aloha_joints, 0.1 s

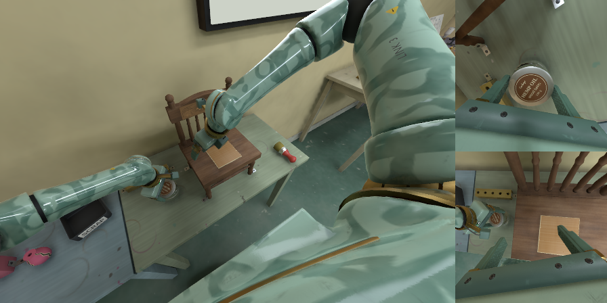R joints -53 145 43 123 81 -50 -91, 473 -155 258, 39 15 -91, 34 -94 -1, 104. L joints 79 14 -107 75 89 -64 138, 515 36 64, 15 -14 -98, -76 61 -21, 83. Torso joints 339. Base. Head -31 50. Camera 132 -39 651, 55 -33 -76, -51 -86 0
[1.373, 0.249, -1.868, 1.313, 1.550, -1.114, 2.406, 0.76, -0.927, 2.523, 0.751, 2.152, 1.406, -0.878, -1.590, 0.95, 0.339, 0.000, 0.000, 0.000, -0.533, 0.870]

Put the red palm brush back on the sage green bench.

[1.356, 0.240, -1.870, 1.294, 1.525, -1.096, 2.400, 0.67, -0.927, 2.523, 0.751, 2.153, 1.406, -0.878, -1.589, 0.95, 0.339, 0.000, 0.000, 0.000, -0.533, 0.870]
